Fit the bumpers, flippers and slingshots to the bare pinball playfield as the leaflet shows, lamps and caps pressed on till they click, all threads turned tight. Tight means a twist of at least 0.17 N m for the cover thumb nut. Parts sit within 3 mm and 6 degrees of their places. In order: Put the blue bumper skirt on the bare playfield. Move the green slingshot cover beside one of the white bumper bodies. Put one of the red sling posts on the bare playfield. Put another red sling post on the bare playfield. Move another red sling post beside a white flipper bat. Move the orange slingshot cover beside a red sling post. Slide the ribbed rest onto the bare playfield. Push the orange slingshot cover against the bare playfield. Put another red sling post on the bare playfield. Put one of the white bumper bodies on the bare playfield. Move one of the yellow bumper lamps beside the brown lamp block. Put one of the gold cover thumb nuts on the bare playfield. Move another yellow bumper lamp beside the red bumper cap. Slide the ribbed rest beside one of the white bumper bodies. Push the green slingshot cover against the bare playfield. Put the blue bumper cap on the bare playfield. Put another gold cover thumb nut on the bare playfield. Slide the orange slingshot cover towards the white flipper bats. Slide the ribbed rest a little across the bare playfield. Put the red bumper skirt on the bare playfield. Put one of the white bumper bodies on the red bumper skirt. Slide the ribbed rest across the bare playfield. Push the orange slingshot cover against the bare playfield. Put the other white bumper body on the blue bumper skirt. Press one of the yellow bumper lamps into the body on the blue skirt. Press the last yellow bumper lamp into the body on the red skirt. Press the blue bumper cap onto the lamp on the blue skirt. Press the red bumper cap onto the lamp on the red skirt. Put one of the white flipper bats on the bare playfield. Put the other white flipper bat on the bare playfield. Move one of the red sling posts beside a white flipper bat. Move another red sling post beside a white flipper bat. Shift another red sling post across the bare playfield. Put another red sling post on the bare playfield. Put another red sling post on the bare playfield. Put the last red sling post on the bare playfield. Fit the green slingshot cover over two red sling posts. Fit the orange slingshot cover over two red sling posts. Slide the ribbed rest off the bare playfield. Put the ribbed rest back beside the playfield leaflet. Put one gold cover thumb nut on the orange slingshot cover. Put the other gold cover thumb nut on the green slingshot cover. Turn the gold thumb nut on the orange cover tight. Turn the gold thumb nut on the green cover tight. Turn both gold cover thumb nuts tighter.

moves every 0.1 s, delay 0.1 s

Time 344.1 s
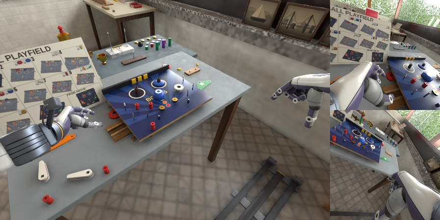C544 R591581334500600500470500595072t515488623i515606623m506543575r490540566l479539559e636576251 L440604348561563548561500421036t515488624i515419625m506457574r490460566l479461560e365572250 E487544

B516466526
B518459530
B519453534
B520448538
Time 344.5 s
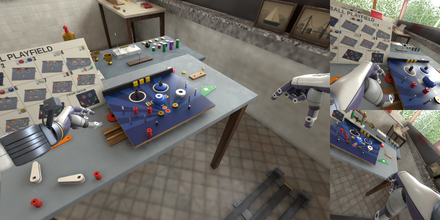C544 R591581334500600500470500595072t515488623i515606623m506543575r490540566l479539559e636575251 L440604348561563548561500421036t515488624i515419625m506457574r490460566l479461560e365572250 E487544

B520442542
B520437544
B519433547
B518431548
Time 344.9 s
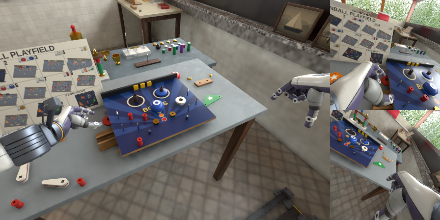C544 R591581334500600500470500595072t515488623i515606623m506543575r490540566l479539559e632575247 L439604348561563548561500421036t515488624i515419625m506457574r490460566l479461560e361572251 E487544

B516428549
B513426550
B510425551
B508426550
